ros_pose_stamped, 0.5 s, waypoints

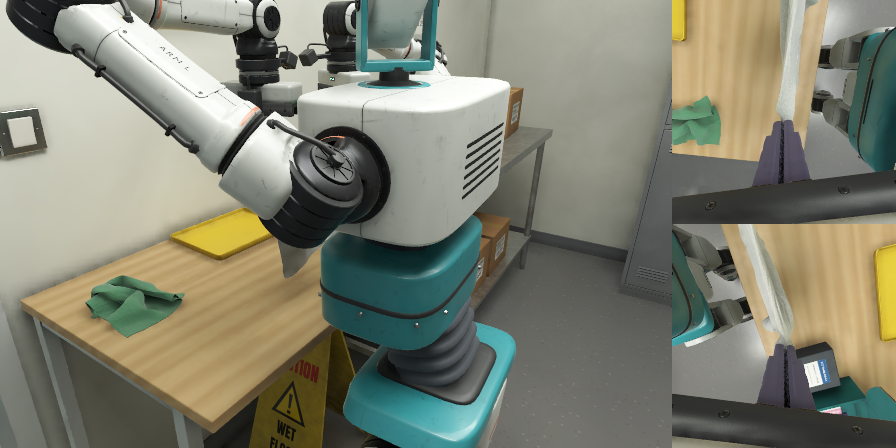R 278 -205 288, 0 0 -100, 88 -47 0, 2. L 290 29 288, 0 0 -100, -98 -21 0, 2. Base. Camera -230 632 536, 49 -78 -38, -85 -53 -1
right_pose: {position: {x: 0.2777, y: -0.2049, z: 0.2878}, orientation: {x: 0.856, y: 0.516, z: 0.001, w: 0.000}}
right_gripper: {position: 0.0025}
left_pose: {position: {x: 0.2899, y: 0.0294, z: 0.2876}, orientation: {x: 0.778, y: -0.629, z: 0.000, w: 0.000}}
left_gripper: {position: 0.0019}
base: {forward: 0.0000, left: 0.0000, turn_left: 0.000}

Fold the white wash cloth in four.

right_pose: {position: {x: 0.2787, y: -0.2050, z: 0.2798}, orientation: {x: 0.840, y: 0.542, z: 0.001, w: 0.000}}
right_gripper: {position: 0.0011}
left_pose: {position: {x: 0.2909, y: 0.0293, z: 0.2806}, orientation: {x: 0.767, y: -0.642, z: 0.000, w: 0.000}}
left_gripper: {position: 0.0009}
base: {forward: 0.0000, left: -0.0001, turn_left: 0.000}
